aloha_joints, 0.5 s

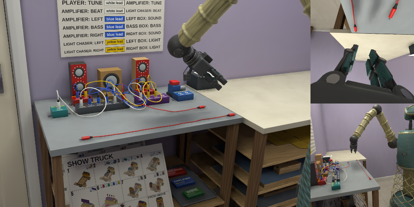R joints 149 5 -7 105 -45 -79 -25, 612 -463 146, -47 -62 -63, 70 -70 16, 34. Torso joints 525. Base. Camera 131 739 503, 51 -79 -34, -83 -55 3
[2.602, 0.096, -0.114, 1.841, -0.787, -1.372, -0.437, 0.30, 0.525, 0.000, 0.000, 0.000]

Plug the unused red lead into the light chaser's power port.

[2.495, 0.052, -0.106, 1.946, -0.904, -1.351, -0.499, 0.30, 0.525, 0.000, 0.000, 0.000]
